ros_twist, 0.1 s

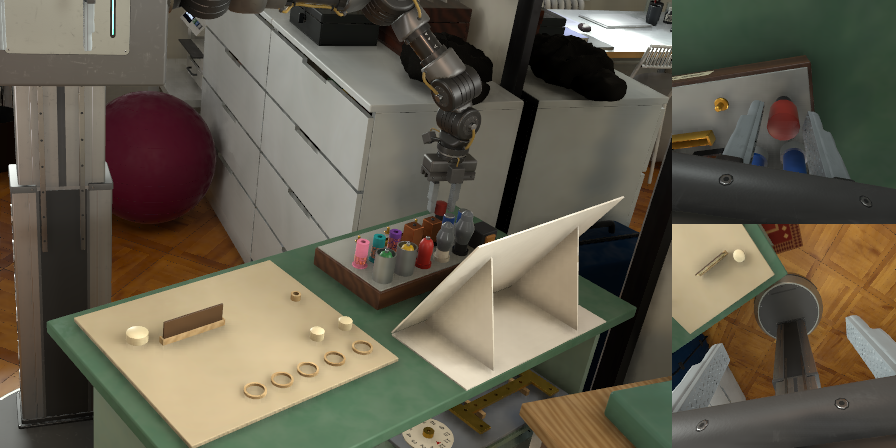R 383 -53 509, 0 0 -100, 0 -100 0, 110. L 176 795 82, 0 0 -100, 3 100 0, 38. Base. Camera 1734 -133 925, -82 36 -46, 34 93 12

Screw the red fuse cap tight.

right_twist: {linear: {x: 0.000, y: 0.000, z: 0.000}, angular: {x: 0.00, y: 0.00, z: 0.00}}
right_gripper: {position: 0.110}
left_twist: {linear: {x: -0.004, y: -0.001, z: 0.003}, angular: {x: 0.00, y: 0.00, z: 1.94}}
left_gripper: {position: 0.038}
cmd_vel: {linear: {x: 0.000, y: 0.000}, angular: {z: 0.00}}
